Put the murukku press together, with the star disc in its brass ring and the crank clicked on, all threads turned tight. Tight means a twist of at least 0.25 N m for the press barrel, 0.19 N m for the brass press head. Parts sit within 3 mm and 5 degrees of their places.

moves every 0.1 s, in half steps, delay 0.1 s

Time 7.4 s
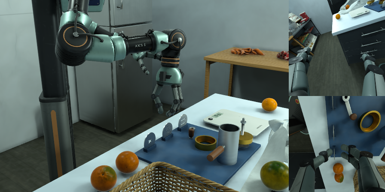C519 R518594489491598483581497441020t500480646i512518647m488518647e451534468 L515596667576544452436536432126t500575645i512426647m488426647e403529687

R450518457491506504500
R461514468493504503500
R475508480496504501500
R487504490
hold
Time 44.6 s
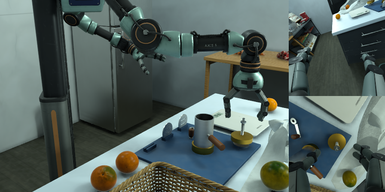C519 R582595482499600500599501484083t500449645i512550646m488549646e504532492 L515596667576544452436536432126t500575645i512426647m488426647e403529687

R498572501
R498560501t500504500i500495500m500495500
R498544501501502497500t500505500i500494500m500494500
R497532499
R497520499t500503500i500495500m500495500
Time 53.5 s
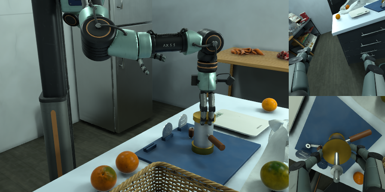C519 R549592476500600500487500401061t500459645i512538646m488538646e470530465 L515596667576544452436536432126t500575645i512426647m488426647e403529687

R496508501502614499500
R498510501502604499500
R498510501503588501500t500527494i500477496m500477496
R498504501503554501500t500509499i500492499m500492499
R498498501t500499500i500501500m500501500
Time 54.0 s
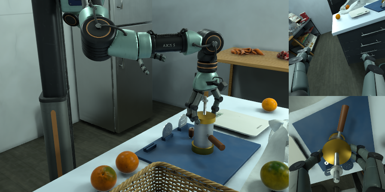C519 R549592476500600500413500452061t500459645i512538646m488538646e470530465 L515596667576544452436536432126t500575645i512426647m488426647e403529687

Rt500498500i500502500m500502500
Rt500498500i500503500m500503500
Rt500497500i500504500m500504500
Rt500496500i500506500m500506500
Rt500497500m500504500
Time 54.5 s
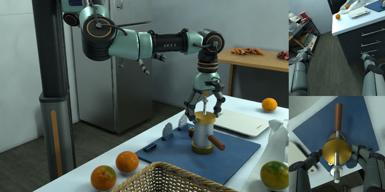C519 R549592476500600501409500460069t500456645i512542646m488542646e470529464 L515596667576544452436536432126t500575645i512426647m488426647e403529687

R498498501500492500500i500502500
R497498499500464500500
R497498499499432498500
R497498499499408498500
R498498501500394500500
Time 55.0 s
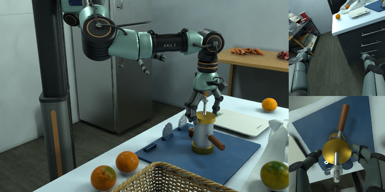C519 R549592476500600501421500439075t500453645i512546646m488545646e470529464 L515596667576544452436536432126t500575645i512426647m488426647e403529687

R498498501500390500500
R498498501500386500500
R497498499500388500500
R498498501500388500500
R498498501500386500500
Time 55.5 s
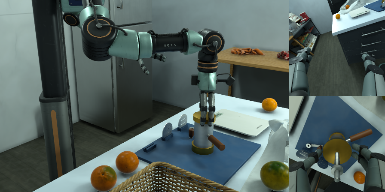C519 R549592476499600500506500400075t500453645i512546646m488545646e470529464 L515596667576544452436536432126t500575645i512426647m488426647e403529687

R498498501500388500500
R497498499500388500500
R497498499500386500500
R498498501500388500500
R498500501502386499500
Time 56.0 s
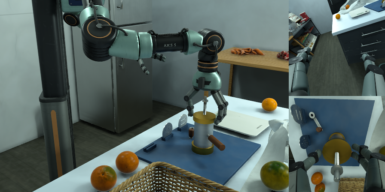C519 R549592476499600499587500451075t500453645i512546646m488545646e470530465 L515596667576544452436536432126t500575645i512426647m488426647e403529687

R498500501502388499500
R497498499500390500500
R497498499500388500500
R498498501500390500500t500506500i500495500m500494500
R498498501500402500500
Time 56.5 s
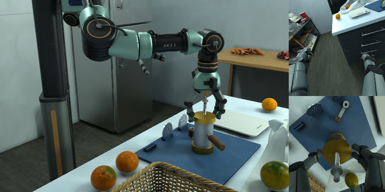C519 R549592476500600500588500547075t500453645i512546646m488545646e470529465 L515596667576544452436536432126t500575645i512426647m488426647e403529687

R498498501500426500500t500506500i500495500
R497498499500458500500t500500501i500495500m500495500
Ri500495500m500499500
R498500501t500502500i500499500
R498502501500510500500t500517498i500489499m500489499
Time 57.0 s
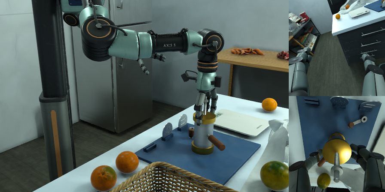C519 R549592476500600500550500587067t500456646i512540646m488540646e470529465 L515596667576544452436536432126t500575645i512426647m488426647e403529687

R497504499500538500500t500530493i500479496m500479496
R497504499499568498500t500537489i500473494m500472494
R498504501499592498500
R498506501500606500500t500537489i500471494m500470494
R500506500500612500500t500536489
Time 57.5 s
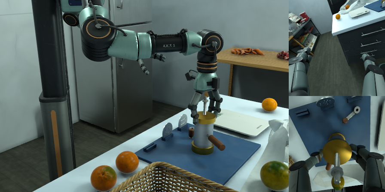C519 R549593476500600499581500558062t500460645i512539646m488539646e470530465 L515596667576544452436536432126t500575645i512426647m488426647e403529687

R500508500500612500500
R499508498500612500500
R497508499501614502500
R497508499501616502500
R497508499500616500500
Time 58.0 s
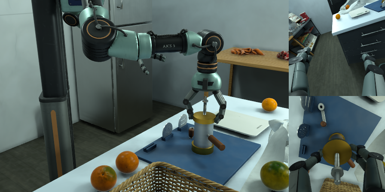C519 R549593476500600499594500465062t500460645i512538646m488539646e470530465 L515596668576544452436536432126t500575645i512426647m488426647e403529687

R497508499500614500500
R497508499502614499500
R497508499502616499500
R497508499501614502500
R497508499501614502500
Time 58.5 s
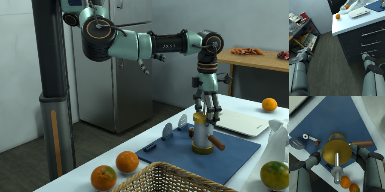C519 R549593476500600500520500402062t500460645i512538646m488539646e470530465 L515596667576544452436536432126t500575645i512426647m488426647e403529687

R496508500500614500500
R496508500502616499500
R496508500502610499500
R496508500503598501500
R496506501501580502500t500524495i500481497m500480497
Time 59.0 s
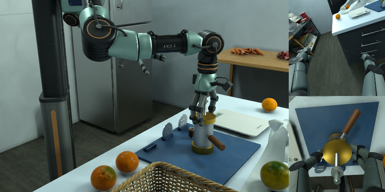C519 R549593476500600500429500429062t500460645i512538646m488539646e470530465 L515596667576544452436536432126t500575645i512426647m488426647e403529687

R496500501500544500500t500506500i500495500m500495500
R496496501t500499500i500501500m500501500
R496496501t500498500i500502500m500502500
Rt500498500i500503500m500503500
Rt500496500i500505500m500505500
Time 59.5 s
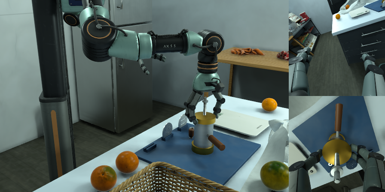C519 R549593476500600500409500459067t500457645i512540646m488541646e470530465 L515596667576544452436536432126t500575645i512426647m488426647e403529687

Rt500496500i500505500
Ri500503500m500503500
Rt500499500
R497498499500478500500
R497498499500448500500
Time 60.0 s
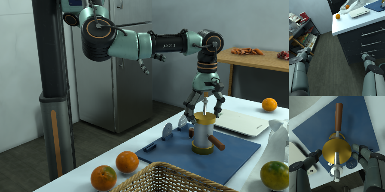C519 R549593476500600500409500459075t500453645i512545646m488545646e470530465 L515596667576544452436536432126t500575645i512426647m488426647e403529687

R497498499500420500500
R498498501500400500500
R498498501500390500500
R498498501500388500500
R497498499500388500500
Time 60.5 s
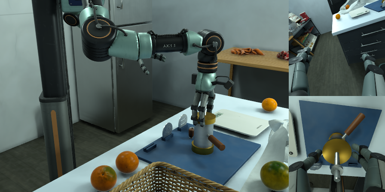C519 R549592476500600500458500409075t500453645i512545646m488545646e470530465 L515596667576544452436536432126t500575645i512426647m488426647e403529687

R497498499500388500500
R498498501500390500500
R498498501500388500500
R498498501500388500500
R497498499500388500500
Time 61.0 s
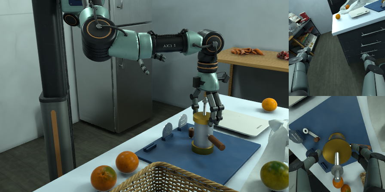C519 R549592476500600500554500416075t500453645i512545646m488545646e470530465 L515596667576544452436536432126t500575645i512426647m488426647e403529687

R497498499501390502500
R498498501501388502500
R498500501500388500500
R498500501500388500500
R497498499500386500500
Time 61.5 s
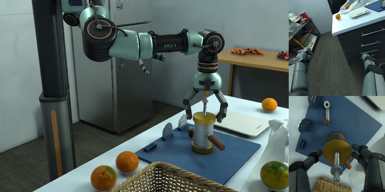C519 R549592476500600500600500499075t500453645i512545646m488545646e470530465 L515596667576544452436536432126t500575645i512426647m488426647e403529687

R497498499502388499500t500502500i500498500m500498500
R497498499500398500500t500506500i500495500m500495500
R498498501500410500500
R498498501500440500500t500505500i500495500m500495500
R498498501t500500501i500495500m500495500
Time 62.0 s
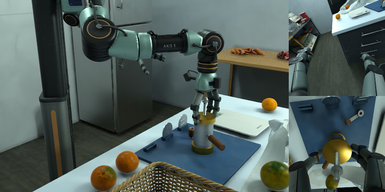C519 R549593476500600499560501580068t500457645i512542646m488542646e470530465 L515596667576544452436536432126t500575645i512426647m488426647e403529687

R498500501500494500500i500499500m500495500
Rt500510499i500493499m500493499
R497502499500522500500t500525495i500484498m500485498
R497504499500554500500t500537489i500474495m500475495
R497504499500584500500t500537489i500474494m500474494
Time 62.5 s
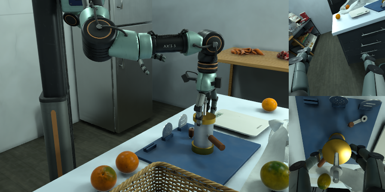C519 R549593476500600500555501584063t500459645i512539646m488539646e470530465 L515596667576544452436536432126t500575645i512426647m488426647e403529687

R498506501500600500500t500537489i500471494m500471494
R498508501500610500500
R498510501500616500500
R498512501500614500500
R498514501501612502500
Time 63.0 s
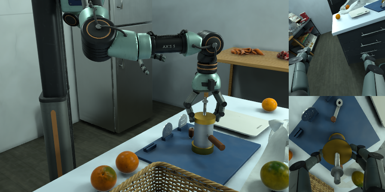C519 R549593476500600500599500512062t500460645i512539646m488539646e470530465 L515596667576544452436536432126t500575645i512426647m488426647e403529687

R498516501501614502500
R497518499501614502500
R497518499501614502500
R497520499501614502500
R497522499501616502500
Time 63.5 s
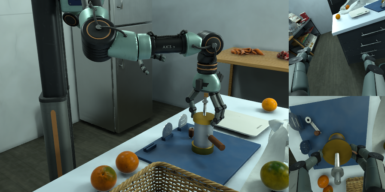C519 R549593476500600500565500424061t500460645i512539646m488539646e470531466 L515596668576544452436536432126t500575645i512426647m488426647e403529687

R497522499503614501500
R497522499503614501500
R497522499503616501500
R497522499501616502500
R497522499503618501500
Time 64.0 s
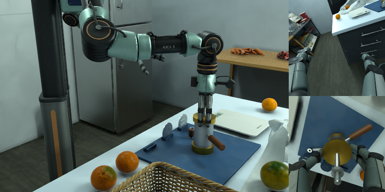C519 R549594476501600500472500404061t500460645i512539646m488539646e470531466 L515596668576544452437536432126t500575645i512426647m488426647e403529687

R497522499503608501500
R495522498503592501500
R495522498503562501500
hold
R497522497503510501500
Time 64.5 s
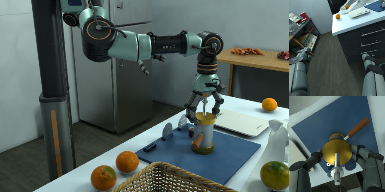C519 R549594476500600500410500456061t500460645i512539646m488539646e470531466 L515596668576544452437536432126t500575645i512426647m488426647e403529687

hold
hold
R497514497
R496502500t500533491i500474495m500474495
R496500500t500515498i500488499m500488499
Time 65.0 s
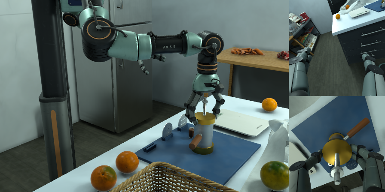C519 R549593476500600500409500459061t500460645i512539646m488539646e471531466 L515597668576544452436536432126t500575645i512426647m488426647e403529687

R498500501t500499500i500500501m500501500
Rt500498500i500501500m500501500
Rt500498500i500503500m500502500
R498500501t500497500i500503500m500503500
Rt500491500i500509500m500510500
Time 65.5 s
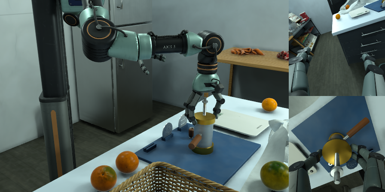C519 R549593476500600501408500460067t500457645i512542647m488541646e470530465 L515596667576544452436536432126t500575645i512426647m488426647e403529688

Rt500490500i500509500
R497498499t500494500
Ri500503500
Rm500501500
hold
hold
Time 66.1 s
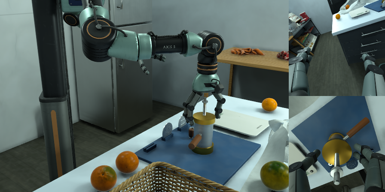C519 R549593476500600501408500460085t500449645i512551647m488550647e470530465 L515596667576544452436536432126t500575645i512426647m488426647e403529687

hold
R498492501
R498480501500496500500t500505501i500496500m500496500
R498454501500484500500t500512501i500488500m500488500
R498432501499468498500m500488500
R497412503499440498500t500508500i500488500m500488500
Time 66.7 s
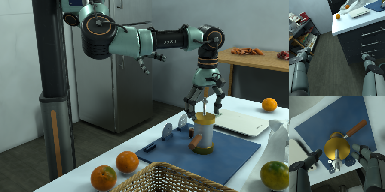C519 R549587476500600501412500453071t500456646i512544647m488544647e470528463 L515596667576544452436536432126t500575645i512426647m488426647e403529687

R495402509500416500500i500488500m500488500
R495404519500404500500t500506500i500488500m500488500
R496416532500400500500t500511500i500488500m500488500
R492454551500402500500t500512500i500495500m500495500
R491488564500398500500t500504500m500499500
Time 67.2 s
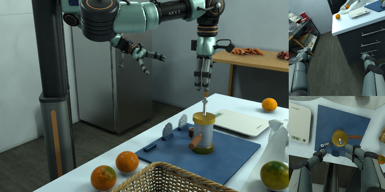C519 R548565481501600500470500405043t500467646i512527647m488527647e473514454 L515596667576544452436536432126t500575645i512426647m488426647e403529687

R492524566500400500500t500508497i500492498m500492498
R493546559500400500500t500504500i500497500m500498500
R493558552500400500500t500510498i500493499m500494499
R493564546500398500500t500500501i500502501m500502501
R492570544500398500500
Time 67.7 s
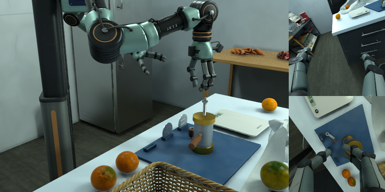C519 R547574497500600501555500417027t500478645i512521646m488522646e474532468 L515596667576544452436536432126t500575645i512426647m488426647e403529687

R493572542500400500500
R493578542500398500500i500501500m500501500
R494580539499402498500
R494576533499416498500
R494566524499434498500
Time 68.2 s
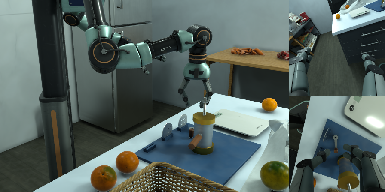C519 R546594507500600501599500490032t500475645i512524647m488524647e470547488 L515597667576544452436536432126t500575645i512426647m488426647e403529687

R495550515500454500500
R497536508500470500500
R499522503499486498500
R498514501
hold
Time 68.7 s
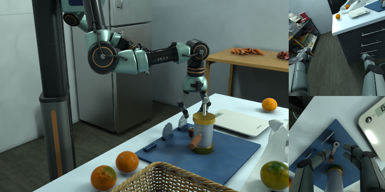C519 R545605510500600500598500520032t500475645i512524647m488524646e467550497 L515596667576544452436536432126t500575645i512426647m488426647e403529687

hold
hold
R496510495502498499500
R493524494
R494538496
R497544499500500500500
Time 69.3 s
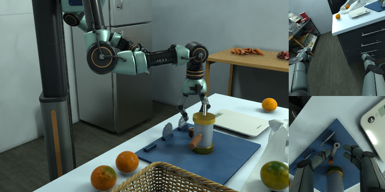C519 R545608510500600501598500521032t500475645i512524647m488524646e466550497 L515597667576544452436536432126t500575645i512426647m488426647e403529687

R497540499
R497534499t500504500i500496500m500496500
R498520501t500505500i500495500m500495500
R497512499t500505500i500495500
Rt500505500i500495500m500495500
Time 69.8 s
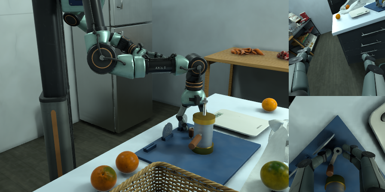C519 R545618510500600501598500521026t500478645i512521647m488521646e466551500 L515597667576544452436536432126t500575645i512426647m488426647e403529687

Rt500505500i500495500m500495500
Rt500505500i500495500m500495500
Rt500505500i500495500m500495500
Rt500501500i500499500m500495500
Rt500499500m500495500
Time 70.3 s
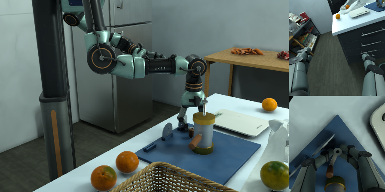C519 R545618510500600501598500521014t500484646i512515647m488514647e466551500 L515596667576544452436536432126t500575645i512426647m488426647e403529687

Rt500507497i500494497m500496498
Rt500520491i500484494m500488494
Rt500526487i500481492m500484492
R500492500
R497482499t500522489i500481492m500484493
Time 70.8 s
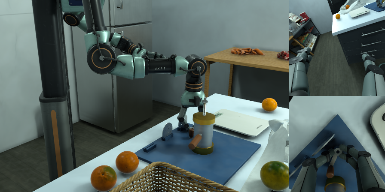C519 R545618510500600500598500521009t500487645i512514646m488512646e466551500 L515596667576544452436536432126t500575645i512426647m488426647e403529687

R490458497500498500500
R482436492500496500500
R476416484500494500500
R474408474500492500500t500525487i500479491m500481491
R477402464500490500500t500528484i500477489m500479489
